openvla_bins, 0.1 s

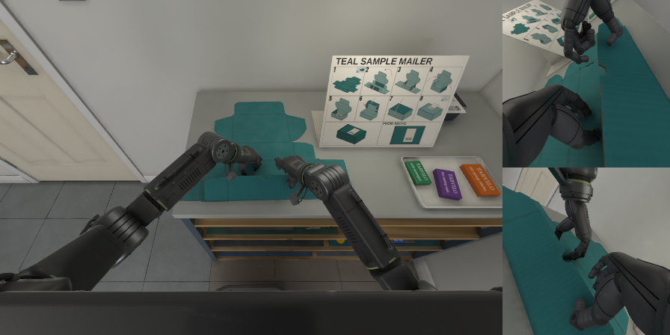R 101 26 695, -11 38 92, -49 -82 28, 25, tips 15 14 90, 13 66 91, 5 37 62, -9 33 55, -18 33 50. L -5 9 746, 1 53 85, -87 41 -25, 27, tips 16 -21 104, 17 -59 105, 4 -63 105, -10 -63 102, -23 -65 92. Base. Head 0 57. Camera 647, 0 -54 -84

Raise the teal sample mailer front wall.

128 128 130 128 128 128 74 128 128 128 128 128 128 128 128 128 128 128 128 128 128 128 128 128 128 128 128 128 76 128 128 128 128 128 128 128 128 128 128 128 128 128 128 128 128 128 128 128 128
